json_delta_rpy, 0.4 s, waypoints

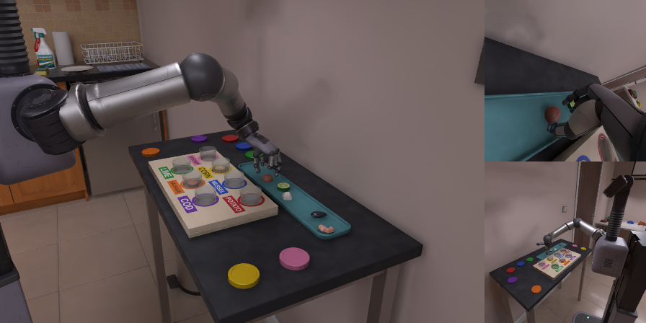R 566 -228 891, -1 0 -100, 36 -93 0, 26, tips 13 12 104, 12 66 105, 5 37 62, -8 34 55. Base. Camera -124 -900 1336, 61 69 -40, 74 -67 -2

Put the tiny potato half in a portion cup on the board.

{"arm": {"position": {"x": 0.1, "y": 0.0, "z": -15.2}, "thumb": {"thumb_x": 0.1, "thumb_y": -0.3, "thumb_z": 0.0}, "index": {"index_x": 0.0, "index_y": -0.2, "index_z": 0.0}, "middle": {"middle_x": 0.0, "middle_y": 0.0, "middle_z": -0.6}, "ring": {"ring_x": 0.0, "ring_y": 0.1, "ring_z": -0.6}}, "base": {"forward": -0.1, "left": 0.0, "turn_left": 0.0}}
